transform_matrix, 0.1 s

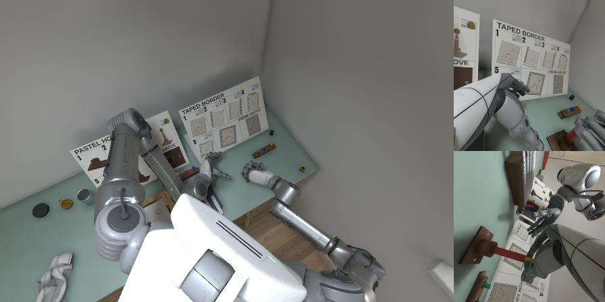R 554 -3 124, 85 30 -43, -30 95 7, 1, tips 18 39 122, 19 63 123, 7 49 68, -11 47 60. L 514 123 114, 49 -59 -64, -77 -64 0, 104, tips 9 10 133, 25 -112 135, 6 -113 135, -11 -113 131. Base. Camera 57 -23 1139, 46 13 -88, 28 -96 0
right matrix: -0.426 -0.302 0.853 0.554 -0.072 0.951 0.301 -0.003 -0.902 0.067 -0.427 0.124; gripper: 0.001; thumb: 0.018 0.039 0.122; index: 0.019 0.063 0.123; middle: 0.007 0.049 0.068; ring: -0.011 0.047 0.060
left matrix: 0.410 -0.766 0.495 0.514 -0.493 -0.643 -0.587 0.123 0.767 -0.004 -0.641 0.114; gripper: 0.104; thumb: 0.009 0.010 0.133; index: 0.025 -0.112 0.135; middle: 0.006 -0.113 0.135; ring: -0.011 -0.113 0.131
base: 0.000 0.000 0.000

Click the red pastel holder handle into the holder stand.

right matrix: -0.426 -0.302 0.853 0.555 -0.071 0.951 0.301 -0.003 -0.902 0.068 -0.427 0.118; gripper: 0.000; thumb: 0.018 0.049 0.118; index: 0.021 0.054 0.119; middle: 0.007 0.049 0.067
left matrix: 0.410 -0.766 0.495 0.514 -0.493 -0.643 -0.586 0.123 0.767 -0.004 -0.641 0.114
